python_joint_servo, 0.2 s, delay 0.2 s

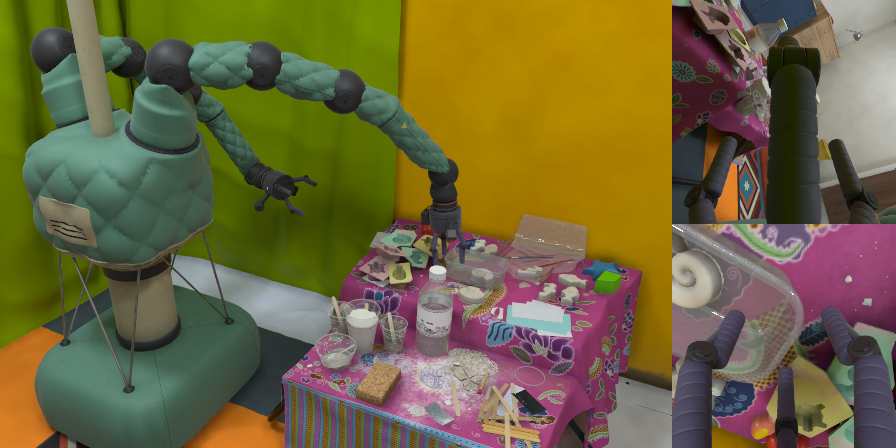R joints 54 75 8 39 -24 39 -98, 435 -695 134, 0 -12 -99, -87 49 -6, 67. L joints -5 105 14 40 67 78 -63, 424 -251 226, -36 -93 0, 0 0 100, 94. Torso joints 28. Camera -949 -1107 948, 79 43 -45, 47 -88 -1
right.servo_j([0.947, 1.303, 0.133, 0.679, -0.424, 0.676, -1.717])
right.gripper.move(0.067)
left.servo_j([-0.086, 1.837, 0.252, 0.698, 1.176, 1.365, -1.094])
left.gripper.move(0.094)
torso.move(0.028)

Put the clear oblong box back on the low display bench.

right.servo_j([0.943, 1.238, 0.157, 0.733, -0.433, 0.666, -1.708])
right.gripper.move(0.083)
